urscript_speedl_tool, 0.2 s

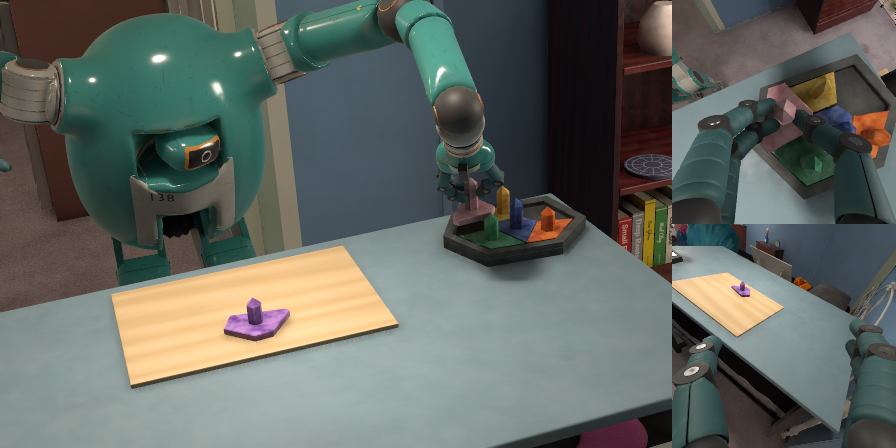R -637 573 1533, 68 31 -67, -60 -31 -74, 126, tips 0 -75 146, 12 74 147, -12 74 147. L 160 711 1600, 11 81 58, 98 1 -20, 13, tips 0 17 145, 12 -15 146, -12 -11 147. Base. Camera 799, -4 43 90, 100 9 0

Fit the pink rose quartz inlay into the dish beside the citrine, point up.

speedl(in_tool([0.000, 0.000, 0.000, 0.00, 0.00, 0.00]), a=5) # right
rq_move(0) # right
set_thumb([0.000, 0.000, 0.000]) # right
set_index([0.000, 0.000, 0.000]) # right
set_middle([0.000, 0.000, 0.000]) # right
speedl(in_tool([-0.010, 0.004, 0.010, 0.06, -0.03, -0.02]), a=5) # left
rq_move(255) # left
set_thumb([0.000, 0.000, 0.000]) # left
set_index([0.000, 0.000, 0.000]) # left
set_middle([0.000, 0.000, 0.000]) # left
set_base([0.000, 0.000, 0.00])
